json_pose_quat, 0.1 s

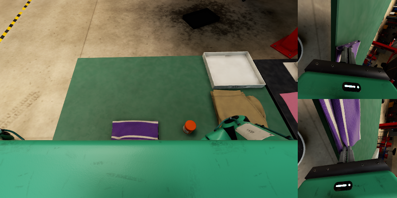R 291 -44 814, 79 -1 -62, 62 -1 79, 4. L 287 217 817, 78 0 -62, 62 1 78, 3. Base. Head 0 60. Camera 120 1 1603, 50 0 -87, 0 -100 0
{"right": {"position": [0.291, -0.044, 0.814], "rotation": [0.311, 0.640, 0.632, 0.307], "gripper": 0.004}, "left": {"position": [0.287, 0.217, 0.817], "rotation": [0.309, 0.634, 0.639, 0.308], "gripper": 0.003}, "base": [0.000, 0.000, 0.000], "head": [0.000, 1.050]}

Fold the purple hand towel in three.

{"right": {"position": [0.288, -0.044, 0.816], "rotation": [0.313, 0.639, 0.631, 0.309], "gripper": 0.001}, "left": {"position": [0.282, 0.217, 0.818], "rotation": [0.309, 0.634, 0.638, 0.309], "gripper": 0.001}}
